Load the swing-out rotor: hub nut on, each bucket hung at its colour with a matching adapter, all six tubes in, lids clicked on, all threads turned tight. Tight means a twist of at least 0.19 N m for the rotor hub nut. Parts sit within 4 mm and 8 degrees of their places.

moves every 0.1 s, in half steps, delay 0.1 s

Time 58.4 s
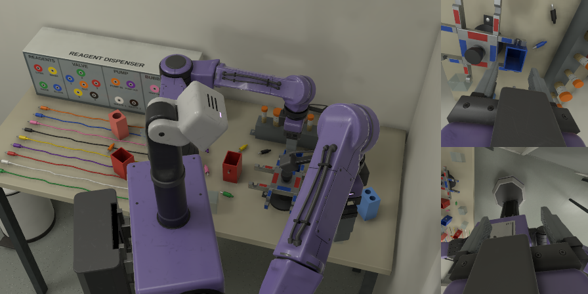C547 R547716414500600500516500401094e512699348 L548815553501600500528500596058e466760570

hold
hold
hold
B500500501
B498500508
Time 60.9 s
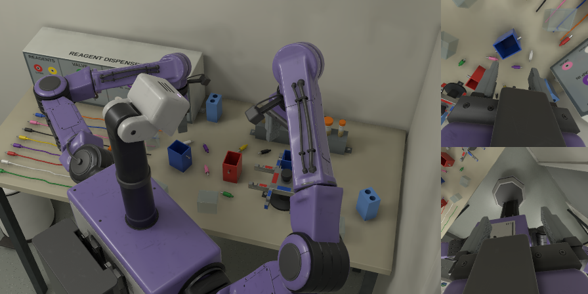C547 R531716454500600500562500422094e533699379 L464813575500600500477500597058e384759549

hold
hold
hold
R498500499
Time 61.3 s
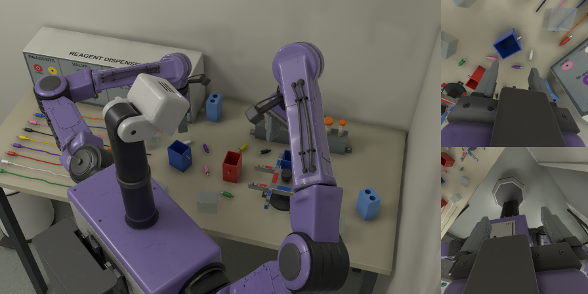C547 R531716454500600500562500422094e533699379 L464813575500600500477500597058e385759549

hold
hold
hold
L492502497500490500513
L484504495500478500500
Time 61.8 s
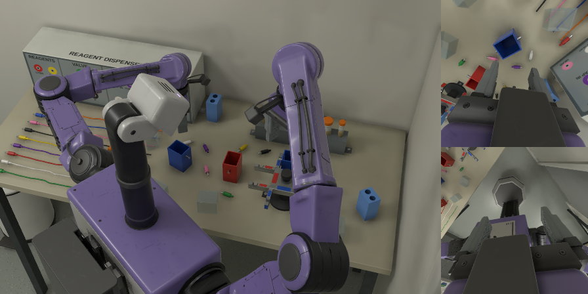C547 R531716453500600500562500422094e533699379 L464813575500600500477500597063e385759549

L473506492500466500500
L466508491500456500500
L463510489500452500500
L462510491500448500500
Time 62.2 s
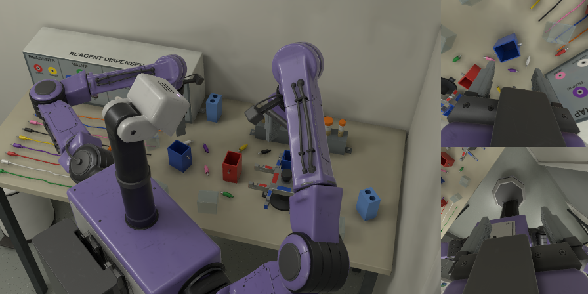C547 R531716453500600500562500422094e533699379 L460814574500600500460500592071e382762547

L461510488500448500500
L460510489500446500500
L461510488499446502500
L460510489499446502500
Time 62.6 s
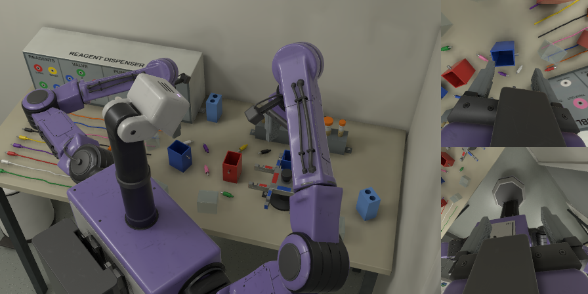C547 R531716453500600500562500422094e533699379 L454816572500600500433500574071e375767543

L460510489499448502500
L460510489500448500500
L460510489500448500500
L460510487500448500500
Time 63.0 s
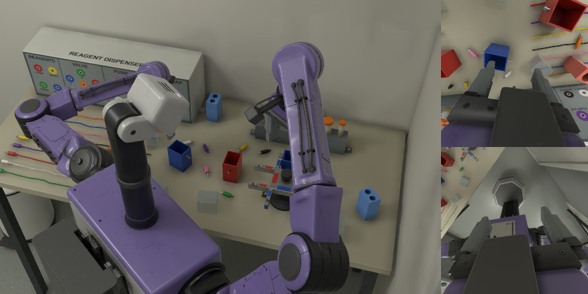C547 R531716453500600500562500422094e533699379 L448817571500600500417500556071e372771539

L461510488500446500500
L461510488500446500500
L460512489499446502500
L460510489500448500500
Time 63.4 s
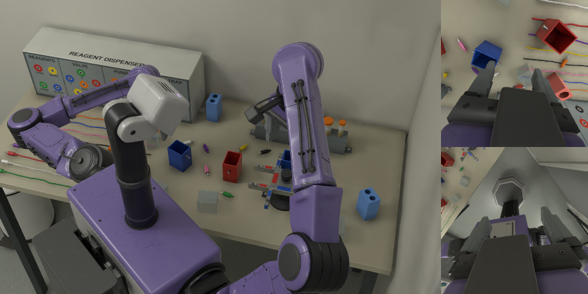C547 R531716453500600500562500422094e533699379 L442819569501600500405501530071e367774534

L460512489499448502500
L460510489500448500500
L459510488499448502500
L460510489500448500500
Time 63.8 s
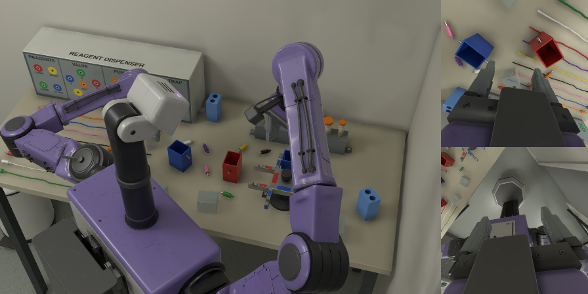C547 R531716453500600500562500422094e533699379 L436821568501600500400501502071e364776528

L460510489500446500500
L461510488500446500500
L460510489500446500500
L460510489499448502500
